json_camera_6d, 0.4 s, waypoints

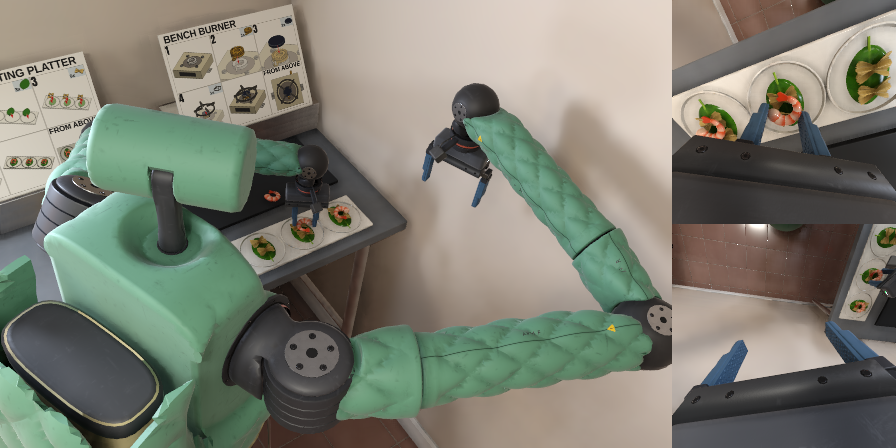R 243 -77 1440, -10 69 71, -81 -47 34, 110. L -84 -8 1834, -11 69 71, -99 -5 -10, 42. Base. Camera 1365, 10 -69 -71
{"right": {"position": [0.243, -0.077, 1.440], "rotation": [-0.574, 0.544, -0.612, -0.812, -0.471, 0.344], "gripper": 0.110}, "left": {"position": [-0.084, -0.008, 1.834], "rotation": [0.040, 0.719, -0.694, -0.993, -0.045, -0.105], "gripper": 0.042}, "base": [0.000, 0.000, 0.000]}

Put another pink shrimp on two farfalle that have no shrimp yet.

{"right": {"position": [0.243, -0.077, 1.441], "rotation": [-0.574, 0.544, -0.611, -0.812, -0.471, 0.344], "gripper": 0.110}, "left": {"position": [-0.085, 0.003, 1.846], "rotation": [0.040, 0.720, -0.693, -0.994, -0.045, -0.104], "gripper": 0.038}, "base": [0.000, 0.000, 0.000]}
